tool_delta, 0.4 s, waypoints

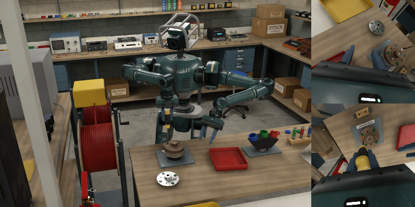R 38 707 1359, 0 100 0, 99 0 11, 29. L 232 803 1295, -43 71 -56, -79 0 61, 50. Base. Camera 962, -1 42 91, 100 3 0

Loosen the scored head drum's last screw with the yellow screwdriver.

R499502499500500607471 L500500500 B500500500
